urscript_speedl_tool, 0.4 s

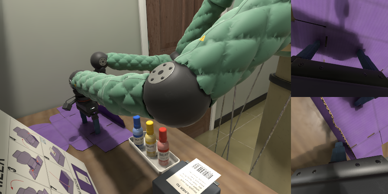R -270 401 845, -17 97 -16, -88 -23 -42, 0. L -267 436 677, 0 100 0, -67 0 74, 109. Base. Camera 451, -3 42 91, 100 6 0

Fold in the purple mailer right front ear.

speedl(in_tool([-0.165, -0.028, -0.010, -0.17, 0.14, 1.99]), a=5) # right
rq_move(254) # right
speedl(in_tool([-0.001, 0.001, -0.001, 0.00, 0.00, 0.00]), a=5) # left
rq_move(0) # left
set_base([0.001, 0.000, 0.002])
